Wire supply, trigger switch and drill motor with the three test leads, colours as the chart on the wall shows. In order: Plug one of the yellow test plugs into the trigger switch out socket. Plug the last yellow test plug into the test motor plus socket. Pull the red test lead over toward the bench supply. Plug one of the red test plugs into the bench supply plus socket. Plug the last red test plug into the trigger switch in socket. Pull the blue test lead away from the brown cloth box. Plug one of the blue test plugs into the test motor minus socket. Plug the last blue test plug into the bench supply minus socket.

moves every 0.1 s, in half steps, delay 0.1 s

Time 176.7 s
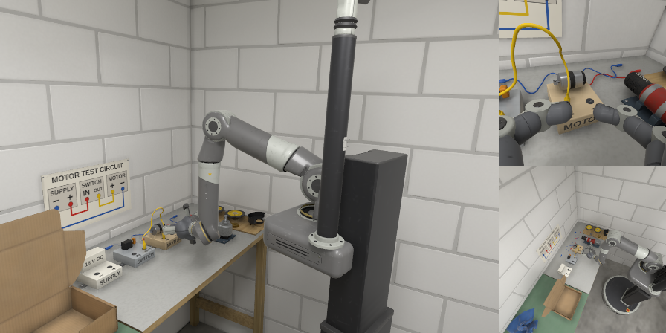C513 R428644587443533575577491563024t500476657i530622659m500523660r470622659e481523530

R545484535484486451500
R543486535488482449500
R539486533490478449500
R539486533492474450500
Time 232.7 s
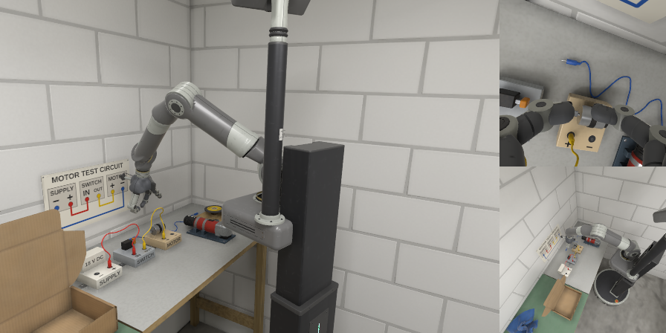C513 R378638608490598515519487597019t500478658i530625657m500520660r470625657e444514535

R480568556484488475500
R483572545486490479500
R488572531489492487500
R493560517494494494500
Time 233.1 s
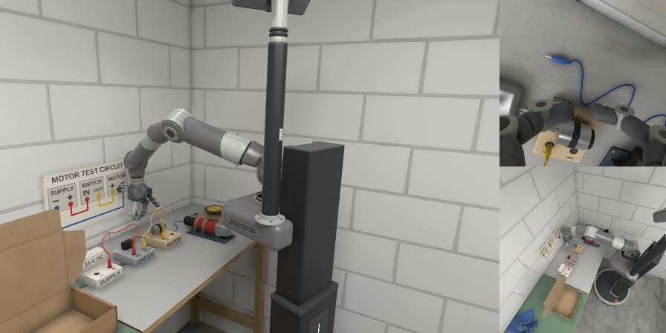C513 R376653617503600506512494599019t500478658i530625657m500520660r470625657e437537552

R496548504
R498536500
R500524498
R500512500
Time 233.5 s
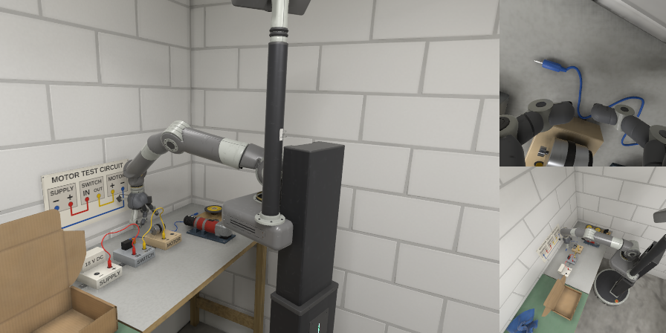C513 R375661617504600505510495599019t500478658i530625657m500520660r470625657e435544555

hold
hold
R500502500
R500520500
R500542502
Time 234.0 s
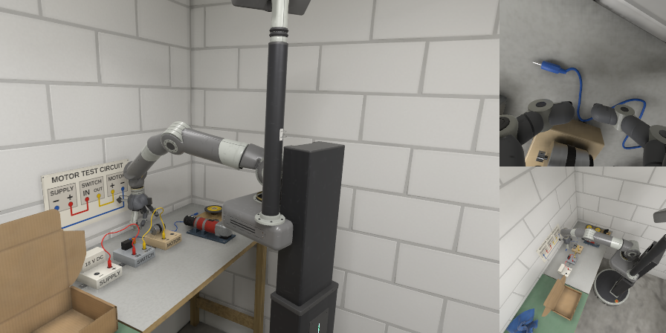C513 R375664617503600505510495599019t500478658i530625657m500520660r470625657e435545555

R500550502500500498500
R500542502
R500532500
R500522500
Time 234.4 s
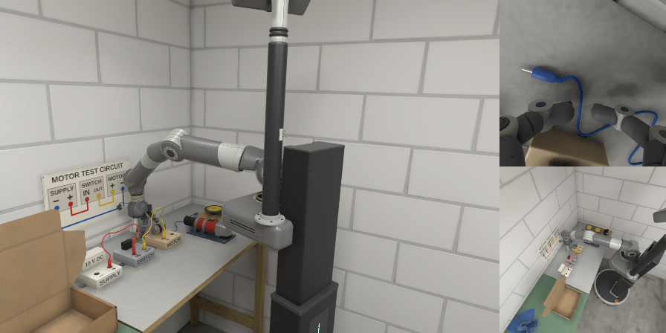C513 R375673618505600505510495599019t500478658i530625657m500520660r470625657e434553557

R500514500
R500508500
hold
hold
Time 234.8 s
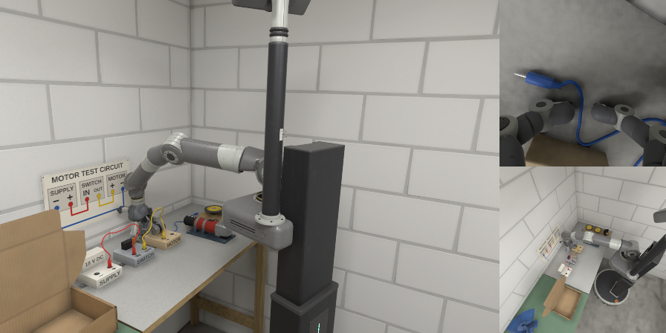C513 R375675618504600505510495599018t500479657i530625657m500520660r470625657e434555557

Rt500504501m500495500
R500500500
Rt500504501
Rt500504500m500495500
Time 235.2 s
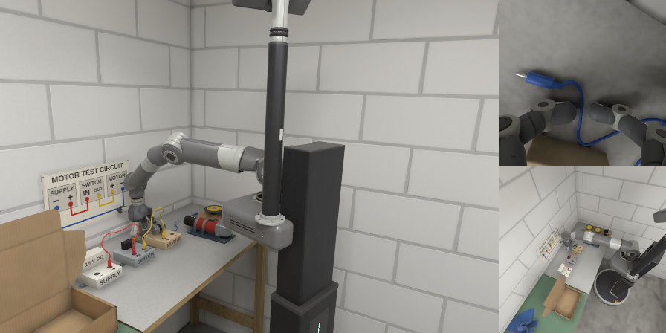C513 R375675617504600505510495599010t500482657i530625657m500515660r470625657e434554557

Rm500495500
Rt500503500m500495500
Rt500503500m500495500
Rt500504500m500495500
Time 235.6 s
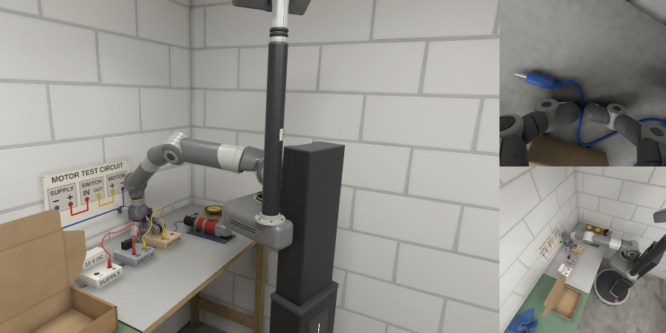C513 R375675617504600505510495599002t500485657i530625657m500510660r470625657e434554557

hold
Rt500504500
Rt500504501m500495500
R500498500t500504500
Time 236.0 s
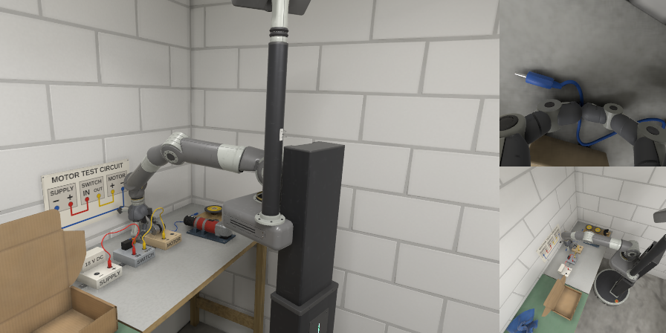C513 R375675617504600505510495599000t500488658i530625657m500508661r470625657e434554557

R500486500t500504500
R500472500t500507495i500498501m500488492r500498501
R500460500t500515490i500495504m500477483r500495504
R502458500t500520485i500492506m500469474r500493506
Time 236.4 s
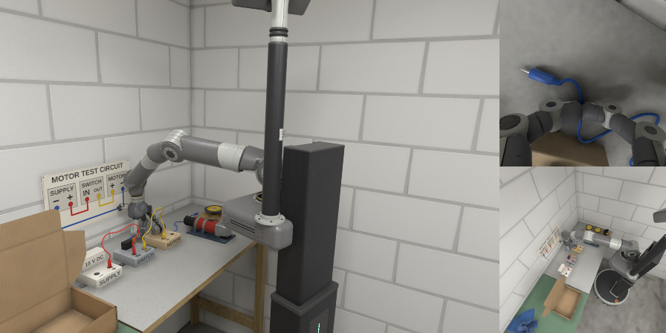C513 R375668617504600505510495599000t500489659i530621660m500507662r470622659e435550556

R500466502i500492506r500492506
R500476502i500492506r500492506
R500488500i500492506r500492506
Ri500492505r500492505
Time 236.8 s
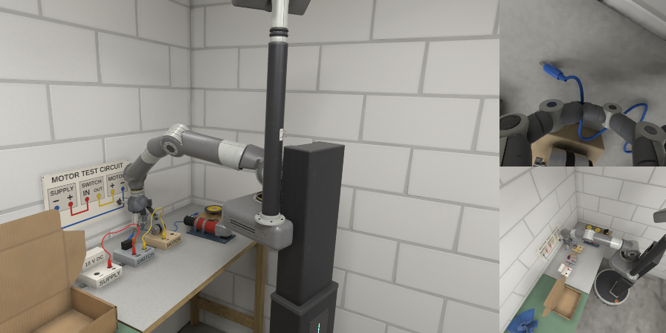C513 R375664618504600505510495599000t500489659i530613666m500507662r470613666e435546555

Ri500492505r500492505
Ri500492505r500492505
R502490504502500502500i500492505r500492505
R514446519507500510500i500492505r500492505e506446469
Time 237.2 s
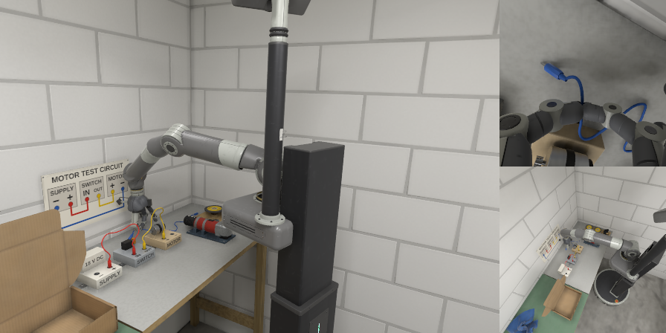C513 R375662618503600506510494599000t500489659i530603673m500507662r470603673e435545555

R525400532514500519500i500492504r500493504
R527398536513500517500
R527420536509500511500
R525432540509500507500i500497501
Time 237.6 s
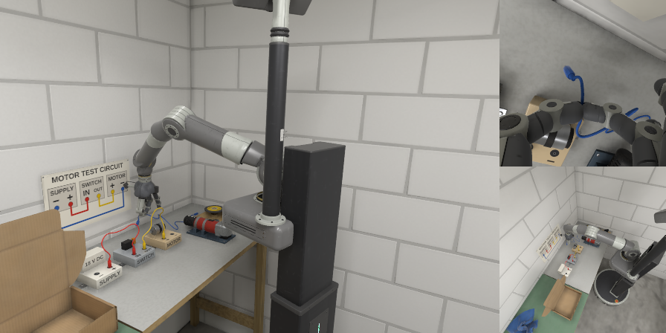C513 R380643626492599514511487598000t500489659i530596676m500507662r470598675e440526549

R528428544509500507500r500499500
R534418548509498507500
R536412555509500507500r500499500
R539408561509500507500r500498501
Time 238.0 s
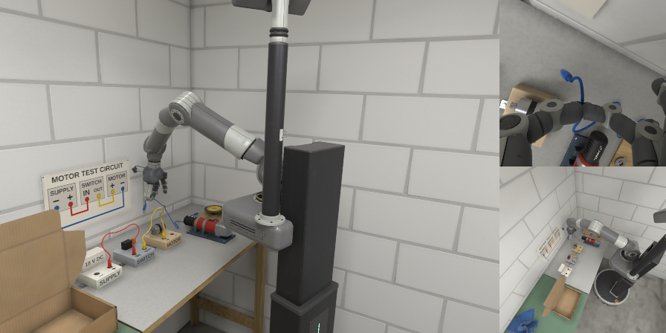C513 R388623638485596522512480597000t500489659i530594676m500507662r470596676e447513549

R541406563508500505500
R545404567508500505500
R548406571508500503500
R550408574508500501500
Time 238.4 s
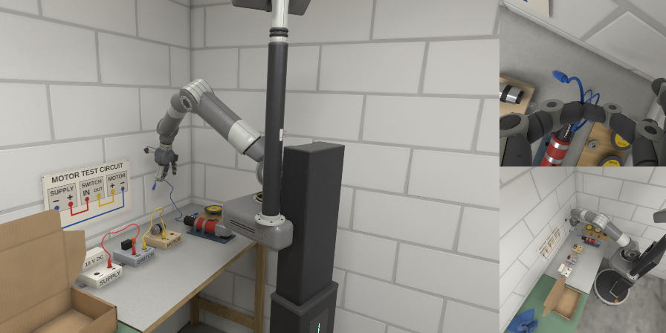C513 R399601654481594528513474596000t500489659i530594676m500507662r470595677e456503553

R550410578508500501500
R548410576508500499500
R548408574508502499500
R545406569508502499500
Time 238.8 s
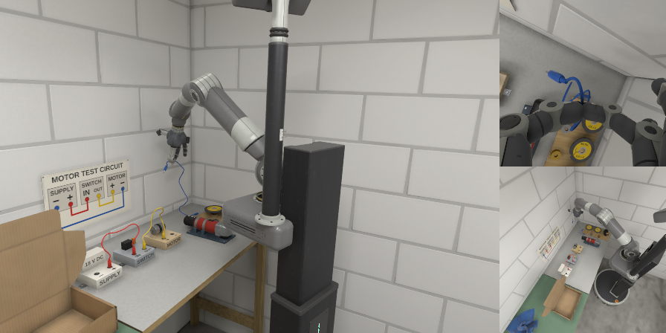C513 R408583669481592533513469594000t500489659i530594676m500507662r470595677e463499559

R543404565510500501500
R541402559512500503500
R536398553512500503500
R532394548514500505500
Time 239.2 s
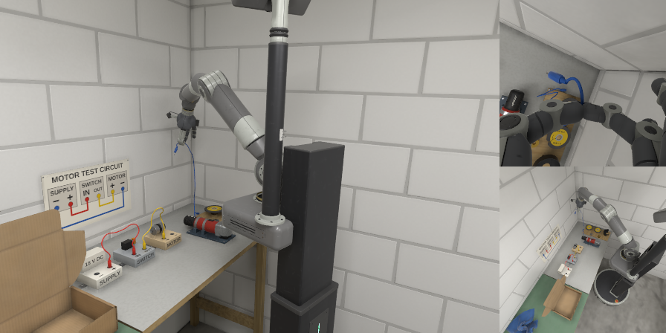C513 R418558684479588542514460591000t500489659i530594676m500507662r470595677e469495563

R529394542517500507500
R527390536517500507500
R523388532519502507500
R520386527519502509500
